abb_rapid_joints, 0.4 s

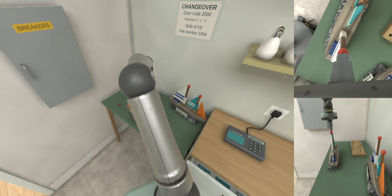R joints -22 34 -43 88 24 68 88, 587 -67 1114, 0 0 -100, 92 -38 0, 0. Torso joints 588. Head -19 41. Camera 12 123 1608, 71 -24 -66, -32 -95 0
MoveAbsJ [-22.5,33.7,-43.1,87.9,23.9,68.0,87.7], vmax, fine, tool0;
g_MoveTo 0.0;
Set_torso [588.3];
Set_head [-18.6,41.3];

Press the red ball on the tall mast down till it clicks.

MoveAbsJ [-22.4,34.0,-42.9,88.4,24.2,67.2,87.5], vmax, fine, tool0;
Set_head [-18.7,41.3];
